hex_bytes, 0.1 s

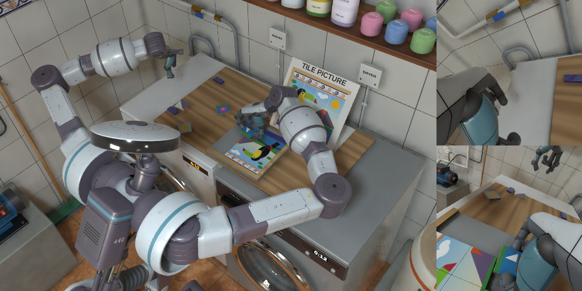R 25 1281 1267, -14 98 -14, -74 -1 67, 29, tips 25 24 134, 25 92 135, 9 55 79. L -302 1172 1575, 0 100 2, -5 2 -100, 37, tips 23 -18 142, 23 -98 144, 9 -54 93. Base. Camera 1314, -6 73 68, 100 8 0

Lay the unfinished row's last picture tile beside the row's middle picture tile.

80180781B800800800E18800800800800800800800800800800800800800800800B03800800800800800800800800800800800800
